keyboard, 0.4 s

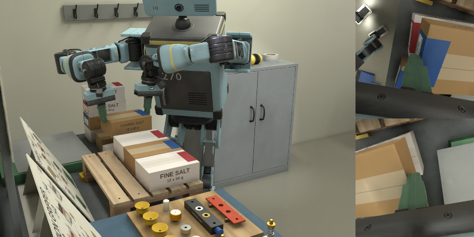R -299 497 1508, 10 99 4, -88 11 -47, 0. L -134 499 1607, -10 99 -6, -87 -11 -48, 0. Base. Camera 1453, 0 31 95, 100 1 0

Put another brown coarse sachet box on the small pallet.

R> d24 r57 s17 e7 L> d33 r56 s36 e7
